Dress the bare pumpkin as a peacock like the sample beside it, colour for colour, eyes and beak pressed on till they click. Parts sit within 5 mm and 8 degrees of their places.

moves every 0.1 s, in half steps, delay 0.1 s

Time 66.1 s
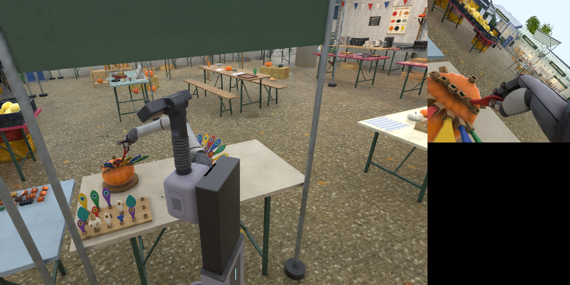C525 R351670598473595513452474584000t512532604i520543605m504543604r492536547e446615555

R495510497
R495510497
R494510498
R492510497
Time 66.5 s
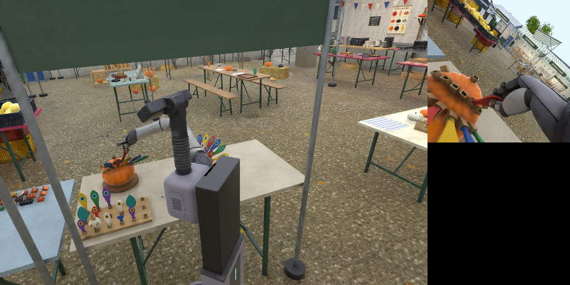C525 R350672597473595513452474584000t512532604i520543605m504543604r492536547e445616555

R493510496
R493510496
R495508497t502530484i495483492m499486492r499501500
hold
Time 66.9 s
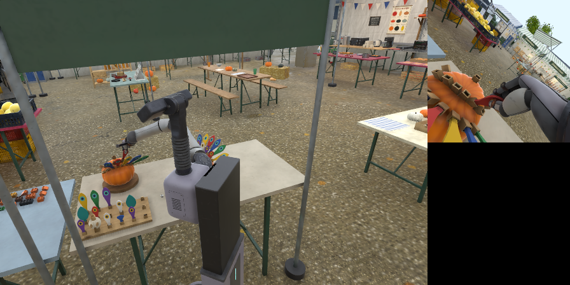C525 R349674597473595514452474584000t512532604i520543605m504543604r492536547e443617555

R499502497
hold
hold
R499502497t502522490i496488494m498490494
R499504497t500507498i499496499m499497499
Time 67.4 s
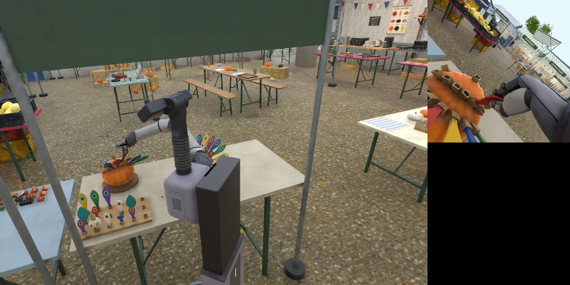C525 R349674597472595514452474584000t512532604i520542605m506543605r491537547e443617555

Rt500499500i500501500m500501500
R499502497t500498500i500502500m501502500
R499500497t500497499i500505500m501503499
R501494498t500497500i500506500m501505500
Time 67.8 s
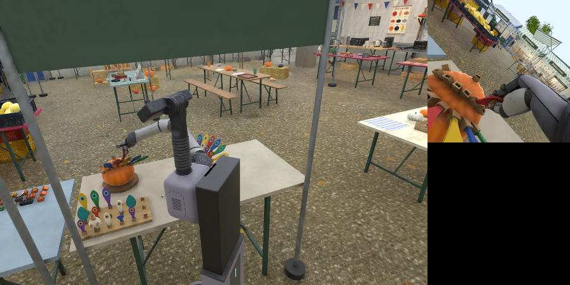C525 R349675597473595513452474584004t512528604i520544606m506546605r491537547e443617555

R504490498t501488500i501517498m500514500r500499504
R507488497t501486500i500519499m500516500
R508484498t501491500m499512500r500499504
R514474497r501499504
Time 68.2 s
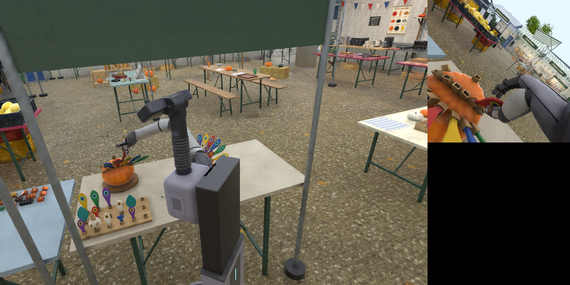C525 R349674597472595513452474584033t512516604i520561605m506561605r491535551e444617555

R524454499i500502500r501499504e533486507
R534434495r500499503
R539428480499502497500
R537436457498502496500
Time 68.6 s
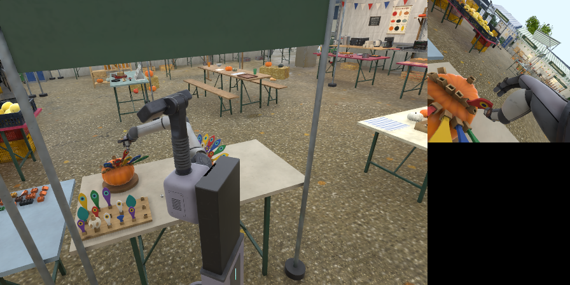C525 R354664597473595513452474584036t513515604i520563605m506563605r491534555e450613556

R526454422495504492500
R517472395495506490500
R509488371493510489500e493460467
R505500357492510486500e480464461
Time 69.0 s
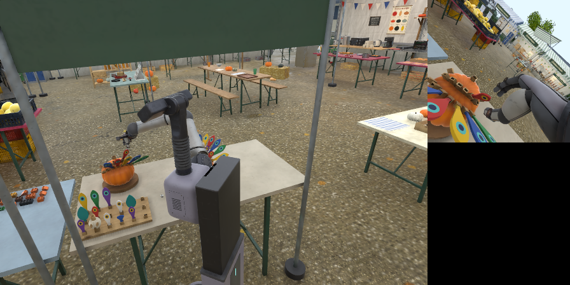C525 R358659584477597512453478586036t513515604i520563605m506563605r491534555e453607553

R503512353492510486500e467468458
R501520352492510486500e459470453
R501530352491510487500
R502538355490510486500
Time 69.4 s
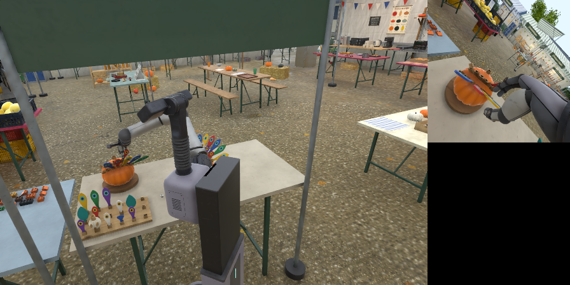C525 R358662555486599508458487590036t513515604i520563605m506563605r491534555e447600543

R503548357490510486500
R502556362491508487500e435498445
R501568368493508489500e430510446
R502582378493508489500e427522447
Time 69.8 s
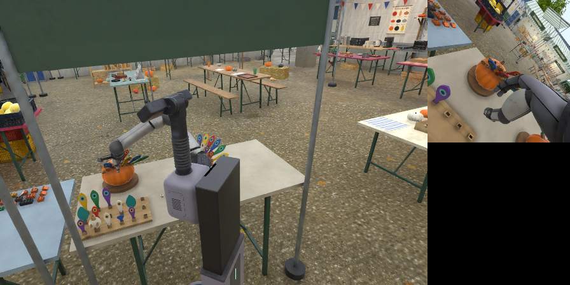C525 R359671531494600504462494592036t513515604i520563605m506563605r491534555e436599534

R501598397493506489500e427532451
R501606416494506491500e430540458
R501604442e439542469
R501592465e452542479
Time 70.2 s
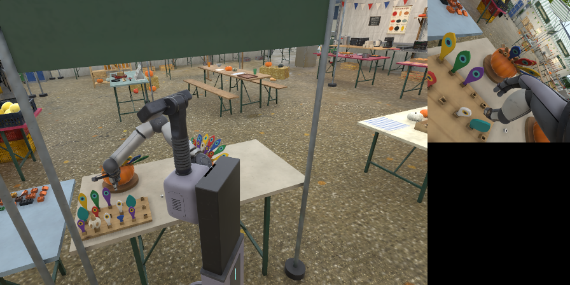C525 R359689516500600500466500594036t513515604i520563605m506563605r491534555e423605526

R502572485
R502550494
R502528497
R501512498
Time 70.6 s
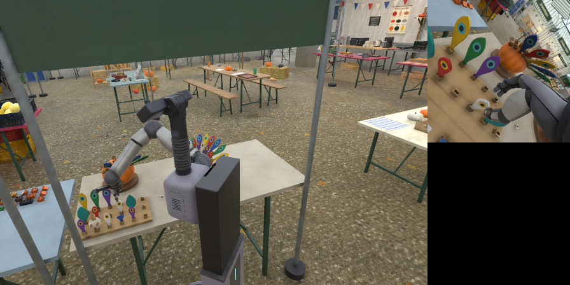C525 R359699514500600500466500594036t513515604i520563605m506563605r491534555e419610524

hold
hold
hold
R501508498t500505500i500495500m500495500
R500520500499500497500
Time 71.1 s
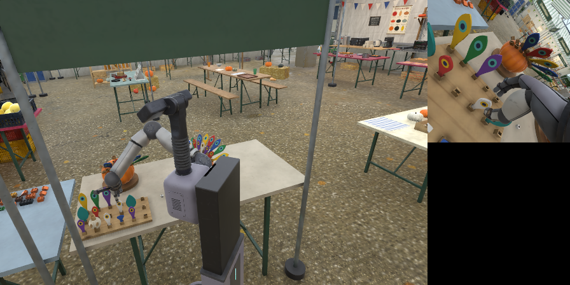C525 R359700514500600500466500594033t513516604i520562605m506562605r491534555e418610524

R500536500i500495500m500495500
R500544500t500503500i500495500m500495500
R501542498i500495500m500495500
R501532498t500503500i500495500m500495500
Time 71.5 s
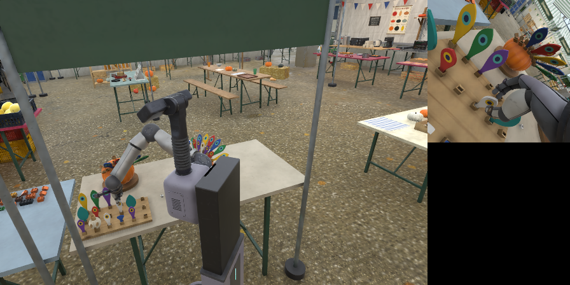C525 R359706514501600500466501594023t513520604i520556605m505556605r491534555e416613523

R501518498t500503500i500495500m500495500
Rt500503500i500495500m500495500
Rt500503500i500495500m500495500
Rt500503500i500495500m500495500
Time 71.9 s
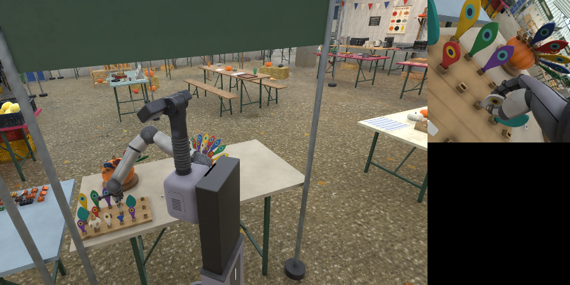C525 R359710514501600500466501594014t513524604i520550605m506550605r491534555e415615522

Rt500504500i500494500m500495500
Ri500494500m500495500
Rt500504501m500496500
Rt500504500
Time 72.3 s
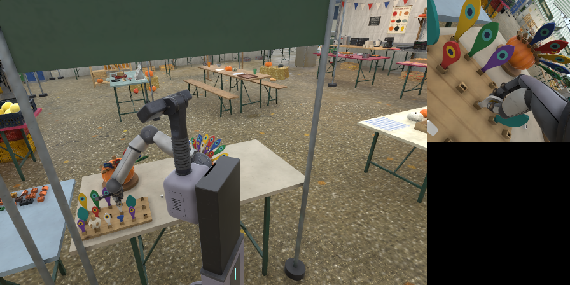C525 R359710514501600500466501594004t513527604i521544606m506544605r491534555e415615522

Rt500506498i499495498m499497498
Rt502518492i497489495m499491494r500500498
Rt504529485i495485492m498486491
R501496498t504532483i494484492m498486491r500500498
